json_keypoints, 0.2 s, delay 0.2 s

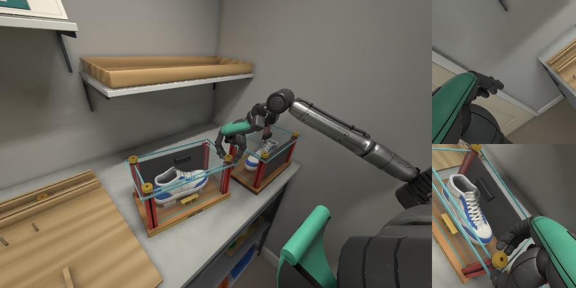R 422 -413 180, 0 -2 -100, 94 33 -1, 28, tips 15 25 124, 24 68 125, 6 68 125, -10 40 66, -22 39 59. L 443 427 421, 0 1 -100, -100 0 0, 96, tips 15 12 123, 21 -106 124, 4 -106 125, -13 -107 122, -28 -104 102. Base. Head -42 26. Camera 126 -61 495, 61 -60 -52, -66 -75 9
{"right": {"points": [421.7, -410.7, 299.5, 398.8, -420.9, 179.7, 444.5, -405.1, 179.4], "thumb": [15.1, 24.9, 124.1], "index": [23.7, 68.3, 125.3], "middle": [5.8, 68.2, 125.5], "ring": [-10.0, 39.7, 65.8], "little": [-21.7, 39.3, 59.3]}, "left": {"points": [442.9, 426.3, 541.2, 385.0, 426.8, 421.2, 501.0, 427.0, 421.3], "thumb": [15.1, 12.0, 123.1], "index": [21.1, -105.7, 124.2], "middle": [4.0, -106.2, 125.3], "ring": [-12.5, -106.9, 121.5], "little": [-28.1, -104.4, 102.2]}, "base": [0.0, 0.0, 0.000], "head": [-0.728, 0.451]}

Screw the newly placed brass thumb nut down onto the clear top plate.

{"right": {"points": [421.0, -410.7, 299.0, 413.3, -434.6, 179.2, 429.2, -389.0, 178.8], "thumb": [15.2, 24.8, 124.3], "index": [23.7, 68.1, 125.3], "middle": [5.8, 68.4, 125.0], "ring": [-10.0, 39.8, 65.6], "little": [-21.6, 39.5, 58.9]}, "left": {"points": [443.5, 426.6, 540.7, 385.4, 427.2, 420.8, 501.4, 427.4, 420.7]}, "base": [0.1, 0.0, 0.000]}
